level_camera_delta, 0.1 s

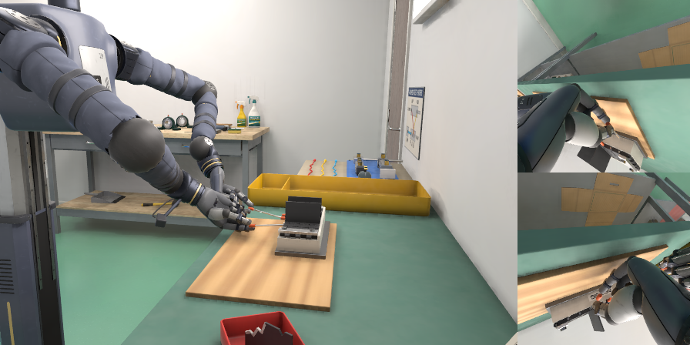R -23 326 1000, 90 12 -42, 23 70 67, 6, tips 15 31 124, 15 61 126, 6 43 74, -10 40 66, -22 39 59. L -29 325 1150, 91 35 -21, 40 -70 59, 0, tips 15 -37 125, 16 -56 126, 6 -44 66, -10 -42 59, -21 -40 55. Base. Camera 373, 0 19 98, 100 -1 0

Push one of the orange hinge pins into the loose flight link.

R500500500500500500496t500504500i501495500m500500500r500500500l501500500 L500500500t501493498i501506498m500500500r500500500l500500500 B500500500
